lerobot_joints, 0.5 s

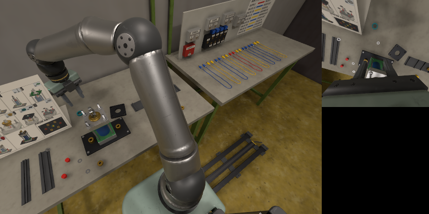R joints 8 33 44 86 -24 70 15, 548 210 216, 0 0 -100, 43 -90 0, 48. Torso joints 533. Base. Camera -3 110 679, 53 -33 -78, -53 -85 0
{"j1.pos": 7.7, "j2.pos": 33.1, "j3.pos": 44.5, "j4.pos": 86.5, "j5.pos": -23.8, "j6.pos": 70.4, "j7.pos": 14.7, "grip.pos": 44, "t1.pos": 533.4, "forward.pos": 0.0, "left.pos": 0.0, "turn_left.pos": 0.0}

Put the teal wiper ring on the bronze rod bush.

{"j1.pos": 0.2, "j2.pos": 51.1, "j3.pos": 42.7, "j4.pos": 69.7, "j5.pos": -34.0, "j6.pos": 71.3, "j7.pos": -6.2, "grip.pos": 44, "t1.pos": 533.3, "forward.pos": 0.0, "left.pos": 0.3, "turn_left.pos": 0.0}
